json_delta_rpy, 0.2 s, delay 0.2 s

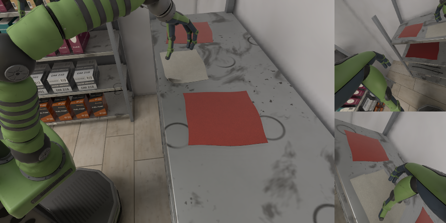R 597 -493 1364, -1 -9 -100, 98 -21 0, 92, tips 15 -12 143, 23 94 144, 6 94 144. L 355 -70 1487, 0 0 -100, -100 0 0, 118, tips 15 27 141, 23 -110 144, 6 -110 144. Camera 45 -899 1765, 52 45 -72, 62 -78 -4

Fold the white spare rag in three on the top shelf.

{"right": {"position": {"x": 0.2, "y": 0.5, "z": -0.6}, "rotation": {"roll": 3.2, "pitch": -3.3, "yaw": -16.5}}}
